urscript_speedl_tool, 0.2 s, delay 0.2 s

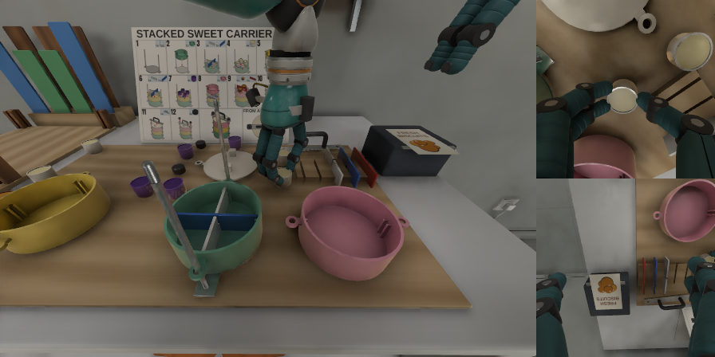R 248 9 209, 0 100 0, -100 0 0, 126, tips 0 -75 146, 12 74 147, -12 74 147. L 29 190 278, 0 100 -1, 71 0 71, 25, tips 0 20 145, 12 -21 146, -12 -24 147. Base. Head 0 37. Camera 232, 0 60 80, 100 0 0

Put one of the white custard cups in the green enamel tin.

speedl(in_tool([0.000, 0.000, 0.000, 0.00, 0.00, 0.00]), a=5) # right
rq_move(0) # right
set_thumb([0.000, 0.000, 0.000]) # right
set_index([0.000, 0.000, 0.000]) # right
set_middle([0.000, 0.000, 0.000]) # right
speedl(in_tool([-0.052, -0.164, -0.177, 0.00, 0.00, 0.31]), a=5) # left
rq_move(233) # left
set_thumb([0.000, -0.009, -0.005]) # left
set_index([0.000, 0.000, 0.000]) # left
set_middle([0.000, 0.004, -0.005]) # left
set_base([0.000, 0.000, 0.00])
set_head([0.00, 0.00])
